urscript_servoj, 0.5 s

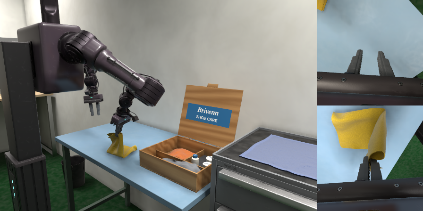R joints 40 47 -70 116 -68 -25 38, 322 -69 116, -4 34 -94, -97 -24 -5, 3. L joints 98 62 -123 123 -59 -6 2, 363 217 172, 0 -14 -99, -57 81 -11, 31. Torso joints 860. Base. Camera -363 -1035 523, 71 68 -21, 69 -72 0
servoj([0.6936, 0.8121, -1.2280, 2.0204, -1.1890, -0.4368, 0.6589]) # right
rq_move(249) # right
servoj([1.7167, 1.0752, -2.1519, 2.1432, -1.0273, -0.1081, 0.0331]) # left
rq_move(183) # left
set_torso([0.860])
set_base([0.000, 0.000, 0.0000])

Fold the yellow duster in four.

servoj([0.9219, 0.5975, -1.3977, 1.5275, -1.2873, -0.0308, 0.6104]) # right
rq_move(255) # right
servoj([1.7142, 1.0753, -2.1533, 2.1425, -1.0243, -0.1105, 0.0315]) # left
set_torso([0.861])
set_base([0.000, 0.000, -0.0001])
